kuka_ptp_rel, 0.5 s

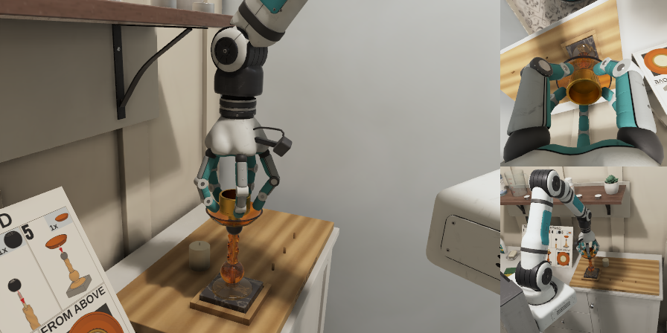R joints -22 30 111 0 40 -23, 524 185 224, 0 0 -100, 71 71 0, 60, tips 0 -38 147, 36 -12 147, 23 31 146, -22 31 146, -36 -12 147. Torso joints 807. Camera -20 587 502, 75 -59 -30, -61 -79 4

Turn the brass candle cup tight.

PTP_REL {A1 -0.01, A2 0.02, A3 -0.05, A4 -0.08, A5 0.14, A6 -56.87}
GRIP(60.2)
